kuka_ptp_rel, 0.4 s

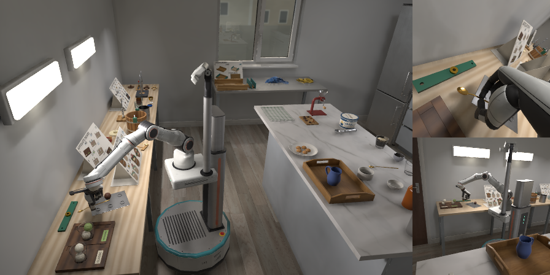R joints -31 49 68 -58 90 96, 694 245 64, 2 10 -100, 18 -98 -9, 0, tips 24 55 154, 27 77 157, 9 63 91, -14 60 82, -31 58 74. Torso joints 472. Base. Camera 484 1684 1242, -29 -83 -47, -95 32 1

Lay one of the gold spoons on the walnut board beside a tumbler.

PTP_REL {A1 -2.81, A2 1.62, A3 -3.42, A4 3.39, A5 7.08, A6 8.26}
